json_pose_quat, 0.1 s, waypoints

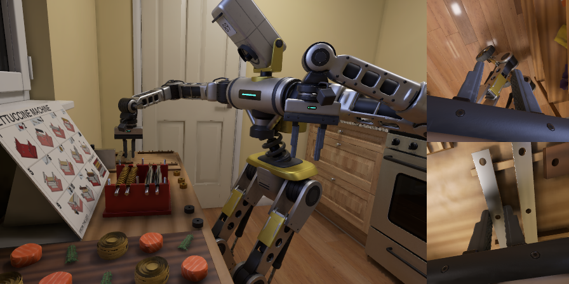R 433 -370 32, 0 0 -100, 95 -31 0, 18. L 220 340 197, 0 0 -100, 64 -77 0, 40. Base. Camera 709 703 341, -53 -82 -22, -84 54 5
{"right": {"position": [0.433, -0.370, 0.032], "rotation": [0.000, -0.810, -0.587, 0.002], "gripper": 0.018}, "left": {"position": [0.220, 0.340, 0.197], "rotation": [0.002, 0.940, 0.341, 0.000], "gripper": 0.040}, "base": [0.000, 0.000, 0.000]}

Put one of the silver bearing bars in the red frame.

{"right": {"position": [0.434, -0.370, 0.060], "rotation": [0.000, -0.811, -0.585, 0.002], "gripper": 0.000}, "left": {"position": [0.221, 0.339, 0.197]}}
